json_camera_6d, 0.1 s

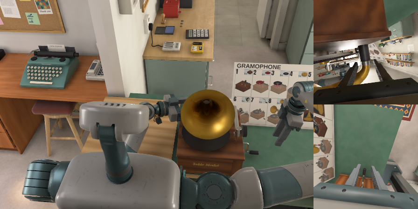R 498 140 1257, -11 73 68, -12 67 -73, 40. L 204 -2 1342, 97 -11 21, -23 -65 72, 60. Base. Camera 1940, -6 -74 -66
{"right": {"position": [0.498, 0.140, 1.257], "rotation": [0.987, 0.162, -0.012, -0.119, 0.669, -0.734], "gripper": 0.040}, "left": {"position": [0.204, -0.002, 1.342], "rotation": [-0.056, 0.748, 0.662, -0.229, -0.655, 0.720], "gripper": 0.060}, "base": [0.000, 0.000, 0.000]}

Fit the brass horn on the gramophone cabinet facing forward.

{"right": {"position": [0.497, 0.140, 1.257], "rotation": [0.987, 0.162, -0.012, -0.119, 0.669, -0.734], "gripper": 0.040}, "left": {"position": [0.157, -0.003, 1.327], "rotation": [-0.055, 0.748, 0.661, -0.228, -0.654, 0.721], "gripper": 0.060}, "base": [0.000, 0.000, 0.000]}
